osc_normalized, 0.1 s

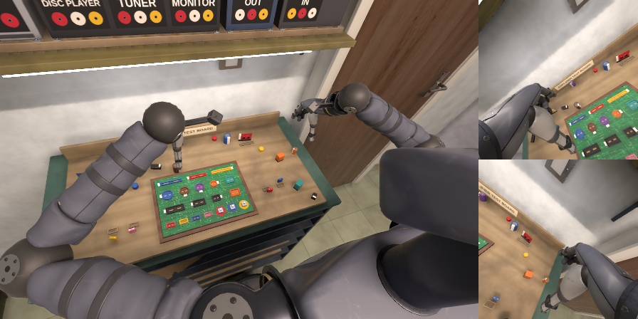R 516 -199 222, 0 0 -100, 100 0 0, 94, tips 15 -12 123, 19 106 124, 4 88 124, -13 95 123, -28 99 105. L 506 229 248, 0 0 -100, -100 0 0, 72, tips 15 12 123, 15 -106 124, 6 -44 74, -10 -40 67, -21 -39 60. Camera 78 252 739, 55 -29 -78, -34 -93 11

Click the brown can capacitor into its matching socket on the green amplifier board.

[0.000, 0.000, 0.000, 0.000, 0.000, 0.000, -0.49, 0.000, 0.000, 0.000, 0.000, 0.000, 0.000, 0.005, -0.001, -0.063, 0.000, -0.022, -0.125, 0.015, -0.110, -0.149, 0.000, 0.000, 0.000, 0.000, 0.000, 0.000, -0.49, 0.000, 0.000, 0.000, 0.000, 0.000, 0.000, 0.000, 0.000, 0.000, 0.000, 0.000, 0.000, 0.000, 0.000, 0.000]
